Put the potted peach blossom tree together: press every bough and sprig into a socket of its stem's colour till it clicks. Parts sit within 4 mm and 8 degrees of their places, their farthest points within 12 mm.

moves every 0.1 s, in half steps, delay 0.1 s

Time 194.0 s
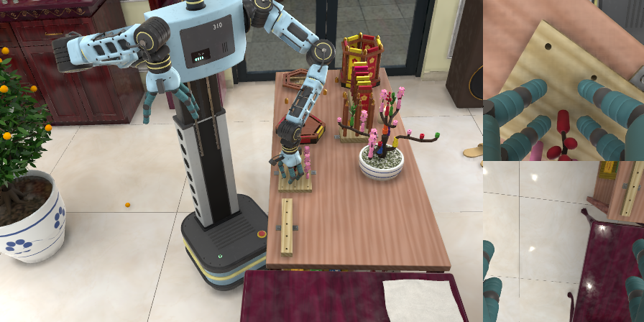C540 R441656491500600500600500504112t519434631i519566631m481566631r481434631e375623524 L524789566500600500451500587024t518519631i519479631m481482631r481519631e558687616

Lt500495500i500504500m500506500r500495500
Lt500495500i500504500m500506500r500495500
Lt500495500i500504500m500506500r500495500
Lt500495500i500504500m500501500r500499500
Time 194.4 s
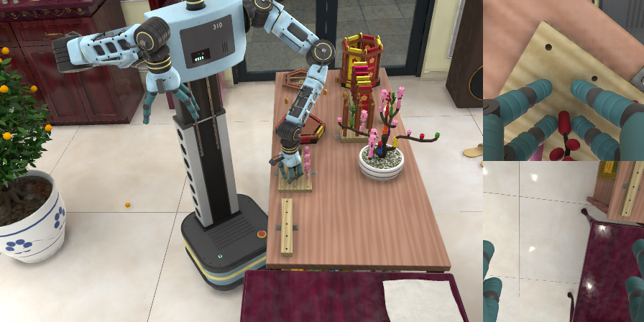C540 R441657491500600500600500504112t519434631i519566631m481566631r481434631e375623524 L524790566500600500451500587013t518513631i519483631m481488631r481514631e558687616

Lt500495500i500504500r500500499
Lt500495500i500504500r500500499
Lt500496500i500504500
Lt500498499i500504499m500508497r500494498
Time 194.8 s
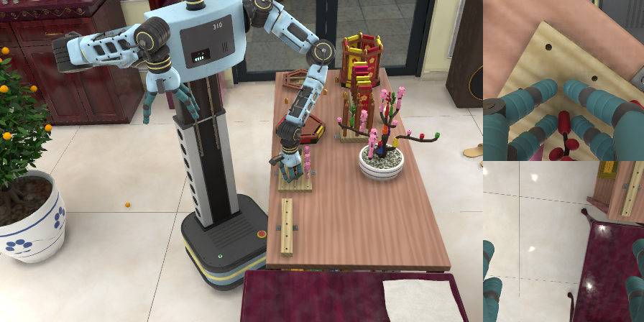C540 R441657491500600500600500504112t519434631i519566631m481566631r481434631e375623524 L524790566500600500451500587003t518507631i519488631m481488632r481514631e558687616

Lt500495497i500510496m500515494r500486495
Lt500491494i500516491m500522489r500479491
Lt500490494i500516491m500522489r500478490
Lt500497498i500506497m500512495r500489496
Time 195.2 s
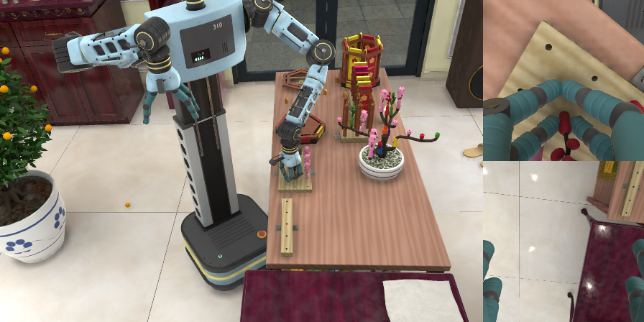C540 R441657491500600500600500504112t519434631i519566631m481566631r481434631e375623524 L524790566500600500451500587000t518504629i519492629m481491631r481512631e558687616

Lt500502501i500498500m500505498r500496499
L499490503
L499468503e513480500
L499436503t500499499i500502499m500507497r500493497
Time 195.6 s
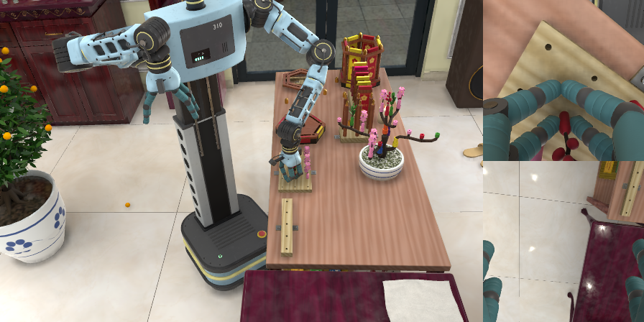C540 R441656491500600500600500504112t519434631i519566631m481566631r481434631e375623524 L524789566500600500451500587000t518505630i519491629m481490631r481513631e558687616

L501404502t500494497i500510496m500515493r500486494
L501380502t500489494i500517492m500522488r500479489
L501362502t500491496i500514494m500520490r500481491
L500354504500502500500t500499500i500503499m500510496r500491497e536434523
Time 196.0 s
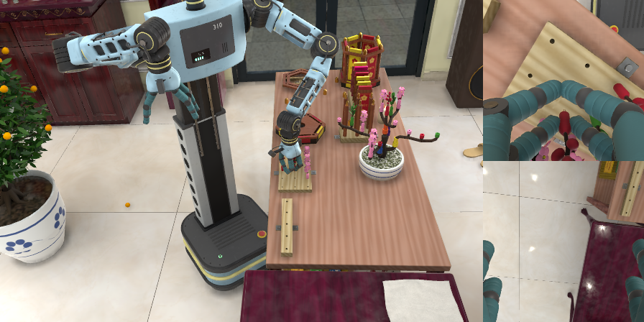C540 R441657491500600500600500504112t519434631i519566631m481566631r481434631e375623524 L524776566500600500451500587000t518504629i519492629m481491631r481512631e563680618

L502350504501508502500t500502501i500497501m500505498r500496499e534430524
L512352510503516501500e531428527
L534360519502530499500t500501500e532428547
L559374534502540499500t500497498i500505497m500511495r500489495e531432572
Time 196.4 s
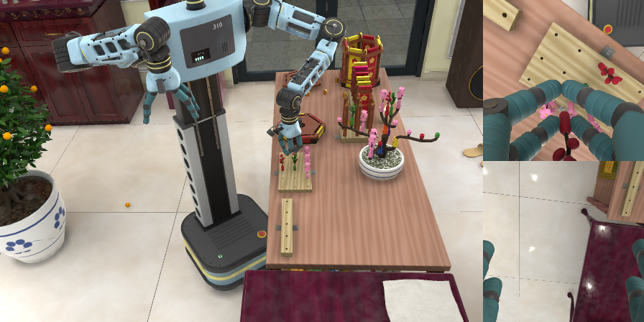C540 R441656491500600500600500504112t519434631i519566631m481566631r481434631e375623524 L525753566500600499454501589000t518506630i519490630m481490631r481513631e569669623

L585392545502546499500t500492496i500513494m500518491r500482492e528434593
L603410556503548501500t500490495i500516492m500521489r500479490
L615424562503550501500t500495498i500508497m500515493r500486494
L620434564500550500500t500502501i500497501m500505498r500496498
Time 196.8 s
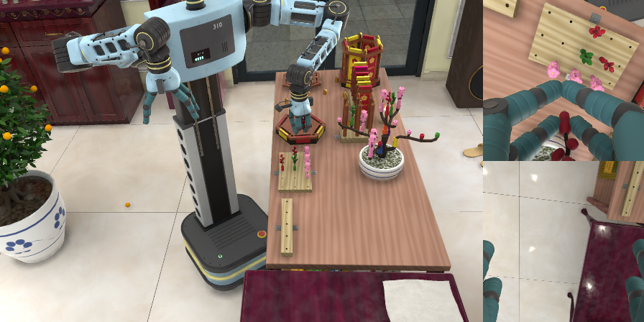C540 R441657491500600500600500504112t519434631i519566631m481566631r481434631e375623524 L536735572500600500476501597000t518504629i519493628m481491631r481512631e573659636

L625442564500550500500t500503501
L628448566502550499500
L629452568502550499500t500500499i500501500m500507498r500493498
L632456569502550499500t500494497i500509496m500514493r500485494
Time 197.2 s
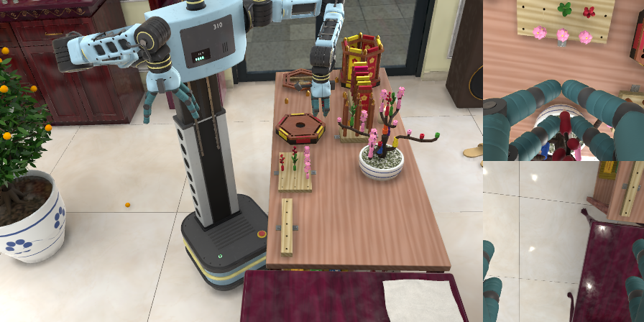C540 R441656491500600500600500504112t519434631i519566631m481566631r481434631e375623524 L556725582499600499503501600000t518506630i519490629m481491631r481513631e572653656

L632460569502550499500t500489495i500516492m500521489r500478490
L632462569502550499500
L632464569501550497500t500496498i500507497m500514493r500486494
L633466571499550498500t500503501i500497501m500505498r500496498
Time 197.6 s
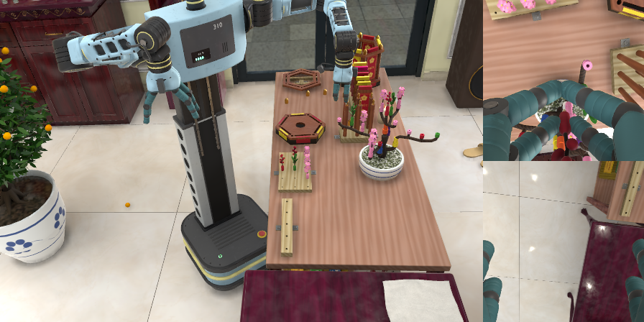C540 R441656491500600500600500504112t519434631i519566631m481566631r481434631e375623524 L577718592499600500530500595000t518504628i519493628m481491631r481512631e568652668

L633470571499550498500
L633474571501550497500
L635478570501550497500t500499500i500501500m500507497r500493498
L635484572501550497500t500494497i500509496m500514493r500485494
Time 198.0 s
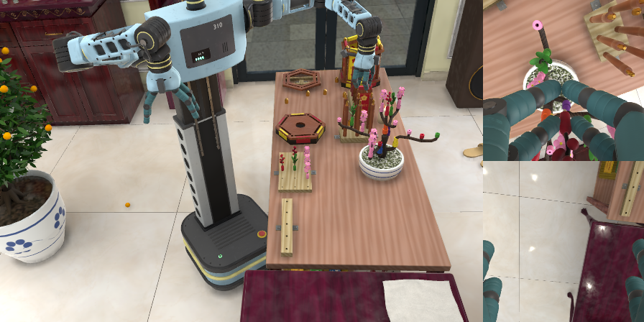C540 R441656491500600500600500504112t519434631i519566631m481566631r481434631e375623524 L598714603499600499555501583000t518506629i519490629m481491631r481513631e566651672

L635492572501550497500t500489495i500516492m500521489r500478490
L630506570501550497500
L624526566501548497500t500496498i500507497m500514493r500486494
L606548557501540497500t500503501i500497501m500505498r500496498
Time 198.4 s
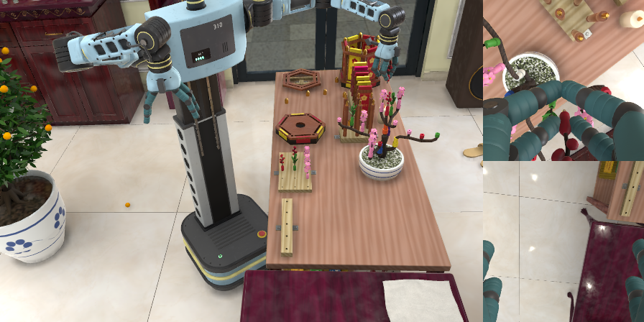C540 R441656491500600500600500504112t519434631i519566631m481566631r481434631e375623524 L622713615499600500578501562000t518504628i519493628m481491631r481512631e568651668

L576570541501528497500e519512448
L544580525501518497500i500497501e515510457
L520574513t500499500i500501500m500507498r500493498
L506558508t500494498i500509496m500514494r500485494
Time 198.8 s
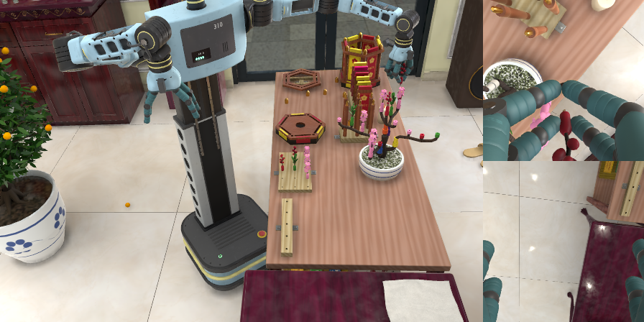C540 R442656491500600500600500504112t519434631i519566631m481566631r481434631e375623524 L634722621498600500587502550000t518506629i519490629m481491631r481513631e570653661

Lt500489495i500516492m500521489r500478490
hold
Lt500496498i500507497m500514493r500486494
L498500501t500503501i500497501m500505498r500496498
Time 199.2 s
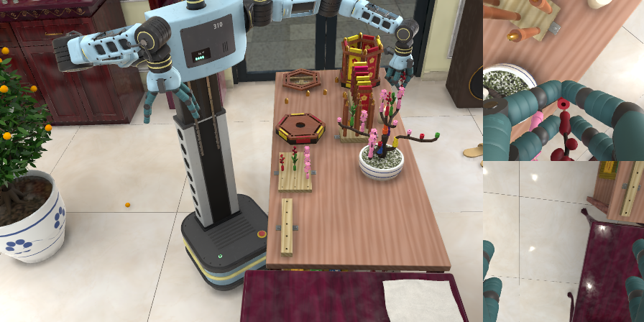C540 R441656491500600500600500504112t519434631i519566631m481566631r481434631e375623524 L635729622499600500587501548000t518504629i519493628m481491631r481512631e571654659

hold
Lm500505498
Lt500499500i500501500m500507497r500492498
Lt500494497i500510496m500515493r500484494
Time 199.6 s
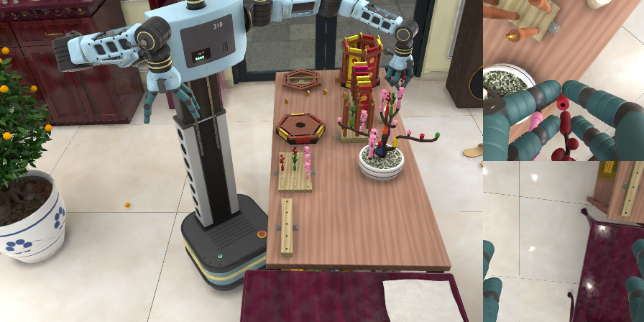C540 R442656491500600500600500504112t519434631i519566631m481566631r481434631e375623524 L635730622499600500587501549000t518506629i519490629m481491631r481513631e571654659

Lt500489495i500516492m500521489r500478490
Lt500491495i500514493m500520489r500480490
Lt500498500i500503499m500511496r500490496
L496500500t500503501i500497501m500505498r500496498
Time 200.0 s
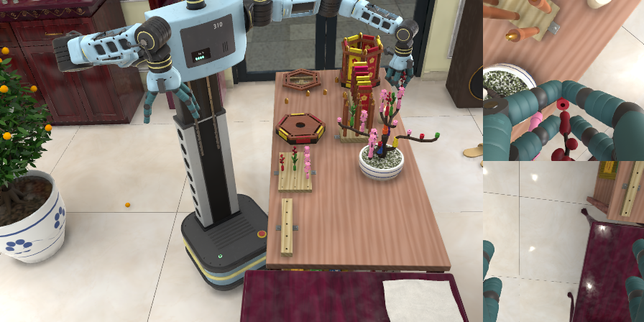C540 R442656491500600500600500504112t519434631i519566631m481566631r481434631e375623524 L635730622499600500587500549000t518504629i519493628m481491631r481512631e571654659

L492502497501500497500i500497501
L492504497m500505498
L493506499t500498499i500503499m500509496r500491497
L496510500t500492497i500511495m500517492r500483493
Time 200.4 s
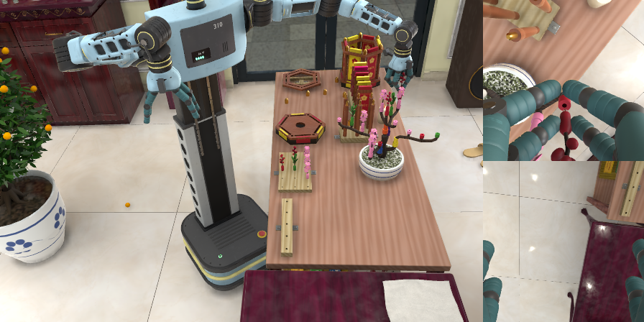C540 R442656491500600500600500504112t519434631i519566631m481566631r481434631e375623524 L635730621500600500587499549000t518506629i519490629m481491631r481513631e571654659

L496516500t500489495i500516492m500521489r500478490
L498526501i500514493
L498536501t500498499i500504498m500511495r500489495
L496534502t500503501i500497501m500505498r500496498
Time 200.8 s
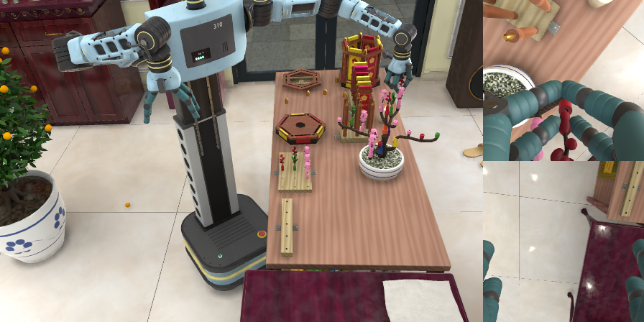C540 R441656491500600500600500504112t519434631i519566631m481566631r481434631e375623524 L635734621500600501587499549000t518504629i519493628m481491631r481512631e571654659

hold
L496514502i500497501r500495499
Lt500498499i500503499m500508497r500490497
L498504501t500492497i500511495m500515493r500482493
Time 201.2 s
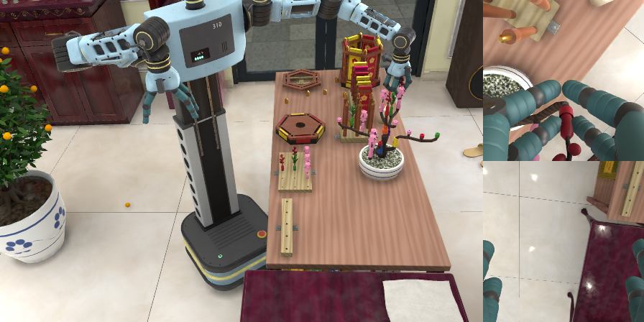C540 R441656491500600500600500504112t519434631i519566631m481566631r481434631e375623524 L634736621501600500587499549000t518506629i519490629m481492631r481514631e571656657

L498492501t500489495i500516492m500520490r500477490
L498488501
Lt500498499i500504498m500511495r500487495
Lt500503501i500497501m500504498r500495498
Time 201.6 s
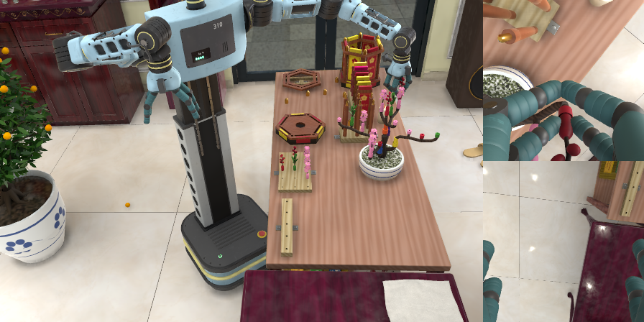C540 R442656491500600500600500504112t519434631i519566631m481566631r481434631e375623524 L635736621500600500587499549000t518504629i519492628m481491631r481513631e571655658

Lt500503501m500505498
hold
Lt500498499i500503499m500510496r500490496
L496494502499500498500t500493497i500511495m500517492r500482493
Lt500489495i500516493m500522489r500478490
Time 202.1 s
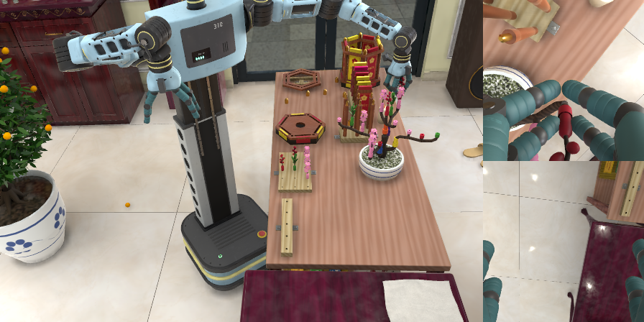C540 R442656491500600500600500504112t519434631i519566631m481566631r481434631e375623524 L635736621500600501587499549000t518506629i519490629m481490631r481514631e571655658

Lt500491496i500514493
Lt500498499i500504498m500512494r500488495
Lt500502501i500499500m500507497r500493497
Lt500510502i500491502m500499499r500500499
Lt500520503i500481503m500486500r500512500
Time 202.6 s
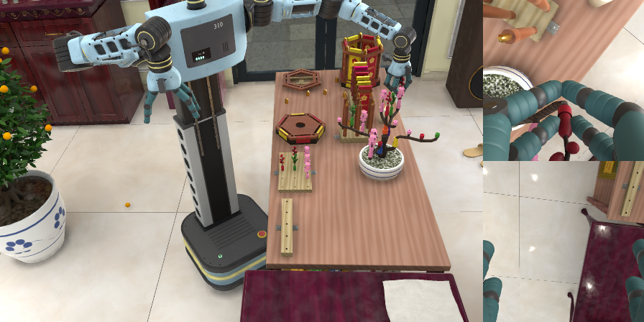C540 R442656491500600500600500504112t519434631i519566631m481566631r481434631e375623524 L635736621501600500587499549000t518505629i519492628m481490631r481513631e571655658

Lt500525502i500475503m500478500r500519500
Lt500521500i500480501m500479500r500519500
Lr500512500
hold
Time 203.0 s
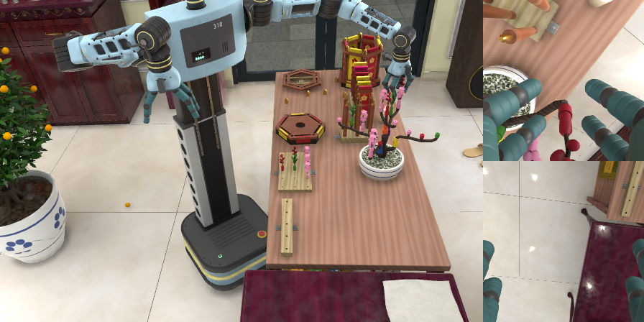C540 R441656491500600500600500504112t519434631i519566631m481566631r481434631e375623524 L635735622501600500587499549042t518529632i519471632m481473632r481528632e571655658

hold
L496494500
L496472500t500499500i500501500
L496446502
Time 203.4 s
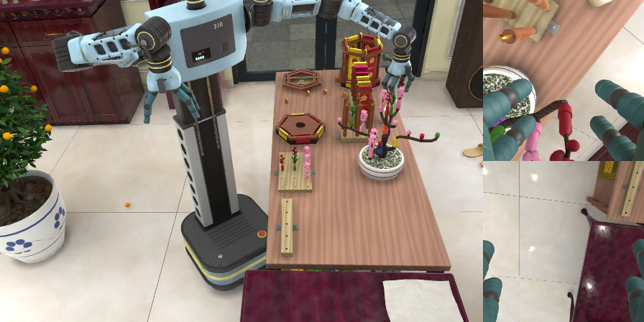C540 R442656491500600500600500504112t519434631i519566631m481566631r481434631e375623524 L635735621501600500587499549052t518534631i519466631m481467631r481533631e571655658

L498414501
L494392501500502500500
L475380494500512500500
L452384488500522500500
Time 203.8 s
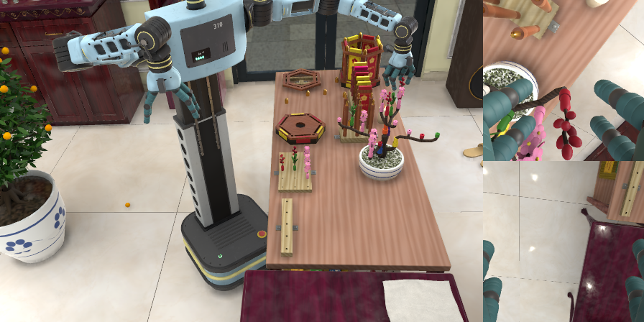C540 R442656491500600500600500504112t519434631i519566631m481566631r481434631e375623524 L635724621501600500588499548050t518533631i519467631m481467631r481533631e570653662

L421410479501534502500
L393444472501542502500
L374478466501546502500
L366500463501548502500
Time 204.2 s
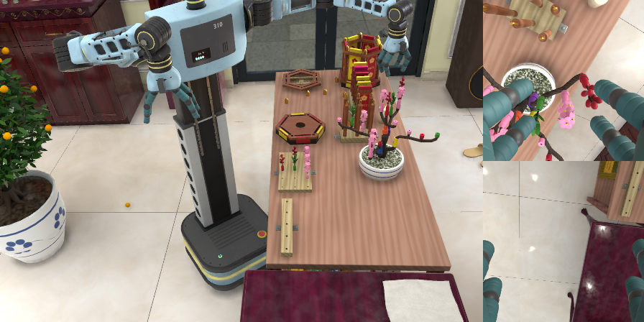C540 R442656491500600500600500504112t519434631i519566631m481566631r481434631e375623524 L625709618501600500594499534050t518533631i519467631m481467631r481533631e567650670

L363516462501550502500e478504537
Re504504498 L362526463501550502500e481508529
L363534462499550503500
L363540462500550504500
